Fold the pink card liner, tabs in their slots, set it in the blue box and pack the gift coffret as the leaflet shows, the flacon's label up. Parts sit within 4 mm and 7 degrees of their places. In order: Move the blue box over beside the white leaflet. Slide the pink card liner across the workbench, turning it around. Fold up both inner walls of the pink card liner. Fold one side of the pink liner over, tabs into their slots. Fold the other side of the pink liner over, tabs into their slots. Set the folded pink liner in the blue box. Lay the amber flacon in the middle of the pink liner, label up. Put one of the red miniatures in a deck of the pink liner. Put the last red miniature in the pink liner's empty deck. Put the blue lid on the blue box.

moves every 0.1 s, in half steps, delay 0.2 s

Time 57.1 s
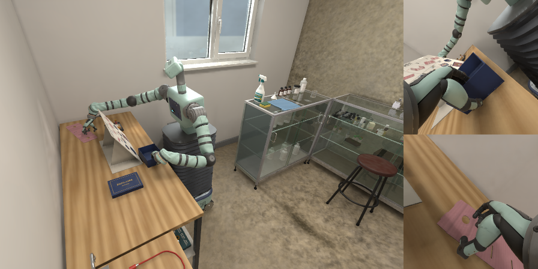C531 R290709583518598488436502423032t513509591i513569591m505536562e359662644 L433708504480595525557532425030t513482604i518439605m504440605e519693496

R514526498 L502478502
R510520501 L502458500
R506516501 L502442500
R504514501 L502432500e491468468
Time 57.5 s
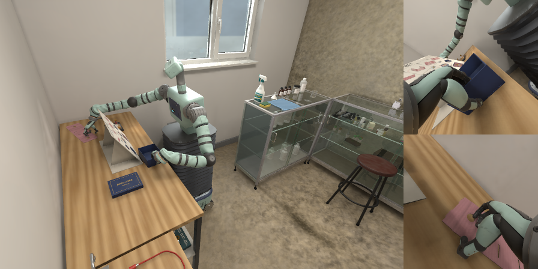C531 R293715583517598488436501423032t513509591i513569591m505536562e361666646 L433704504480595525557532425030t513482604i518439605m504440605e519691494

L500438500e490472472
L500454502e491478480
L500474502e494488489
Le497496495
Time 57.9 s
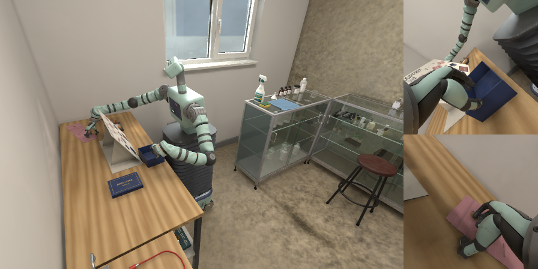C531 R293716583517598488436501423031t513509591i513569591m505536562e361666645 L433691504480595524557532424030t513482604i518439605m504440605e518685488

R502506502
Ri500501500
R502506502500502500500
hold
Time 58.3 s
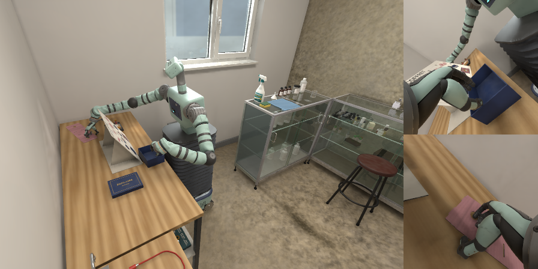C531 R293716583517598488436502423031t513509591i513569591m505536562e361666645 L433690504480595525557532425030t513482604i518439605m504440605e518684487

L498498500
hold
hold
L500498502
